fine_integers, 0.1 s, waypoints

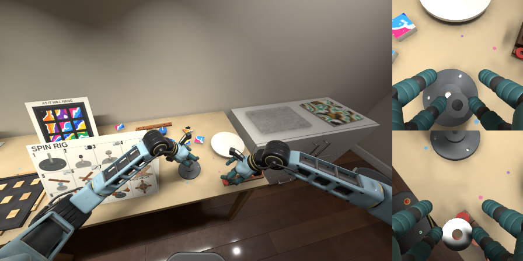R 421 -141 116, 22 44 -87, 89 -45 0, 53, tips 19 -35 131, 19 34 131, -19 24 134, -19 -25 135. L 495 27 127, 34 -47 -81, -80 -60 1, 44, tips 19 30 131, 19 -30 131, -19 -19 134, -19 19 134. Base. Head 0 43. Camera 137 -1 628, 73 0 -68, 0 -100 0
42090,-14116,11584,-23878,-14750,-6283,5250,1858,-3467,13100,1857,3404,13095,-1857,2400,13433,-1857,-2535,13502,49452,2656,12736,24601,-12279,7834,4382,1858,3000,13119,1857,-3003,13141,-1857,-1926,13409,-1857,1949,13405,0,0,0,11,7505

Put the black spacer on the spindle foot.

42027,-14112,11628,-23850,-14866,-6250,5270,1858,-3484,13102,1857,3434,13098,-1857,1403,13228,-1857,-1510,13313,51040,2450,11934,25222,-11403,8142,4424,1858,3026,13044,1857,-3035,13052,-1857,-763,13078,-1857,788,13076,8,-55,0,-103,7516
